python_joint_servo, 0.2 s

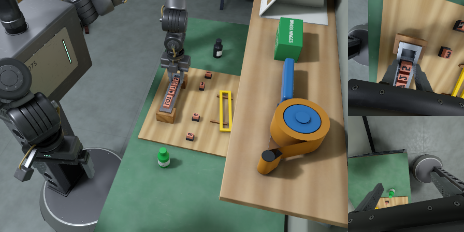R joints 153 35 -127 115 -74 45 -131, 429 -292 377, 1 0 -100, -94 -34 -1, 110. L joints 108 53 -120 129 -71 -1 84, 401 346 83, 0 0 -100, 98 19 0, 37. Torso joints 747. Camera 846 -512 1070, -29 54 -79, 90 45 -3
right.servo_j([2.666, 0.617, -2.219, 2.007, -1.296, 0.790, -2.280])
right.gripper.move(0.110)
left.servo_j([1.889, 0.932, -2.101, 2.257, -1.241, -0.023, 1.466])
left.gripper.move(0.037)
torso.move(0.747)

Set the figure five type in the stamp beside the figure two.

left.servo_j([1.898, 0.933, -2.098, 2.261, -1.247, -0.014, 1.469])
